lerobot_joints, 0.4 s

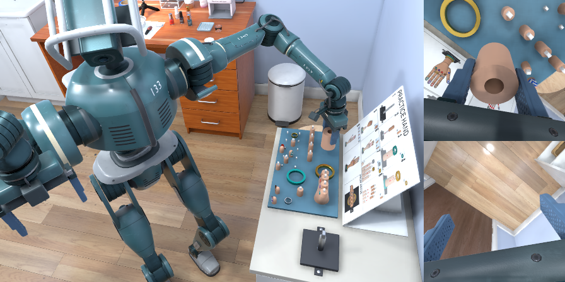R joints -6 125 39 117 -45 98 -136, 306 -282 490, 0 0 -100, 0 100 0, 110. L joints 95 98 -118 93 -92 67 -117, 301 582 125, 1 0 -100, -92 39 0, 48. Torso joints 405. Base. Camera 837 -217 1036, -61 36 -70, 59 80 -10
{"right_j1.pos": -5.6, "right_j2.pos": 124.6, "right_j3.pos": 38.7, "right_j4.pos": 116.8, "right_j5.pos": -45.0, "right_j6.pos": 97.6, "right_j7.pos": -136.0, "right_grip.pos": 100, "left_j1.pos": 94.9, "left_j2.pos": 97.9, "left_j3.pos": -117.5, "left_j4.pos": 92.8, "left_j5.pos": -92.1, "left_j6.pos": 67.1, "left_j7.pos": -117.1, "left_grip.pos": 44, "t1.pos": 405.0, "forward.pos": 0.0, "left.pos": 0.0, "turn_left.pos": 0.0}

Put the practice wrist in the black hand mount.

{"right_j1.pos": -5.6, "right_j2.pos": 124.6, "right_j3.pos": 38.6, "right_j4.pos": 116.8, "right_j5.pos": -45.0, "right_j6.pos": 97.6, "right_j7.pos": -136.0, "right_grip.pos": 100, "left_j1.pos": 97.2, "left_j2.pos": 93.5, "left_j3.pos": -108.9, "left_j4.pos": 100.1, "left_j5.pos": -92.7, "left_j6.pos": 78.6, "left_j7.pos": -91.9, "left_grip.pos": 35, "t1.pos": 404.9, "forward.pos": 0.0, "left.pos": 0.0, "turn_left.pos": 0.0}
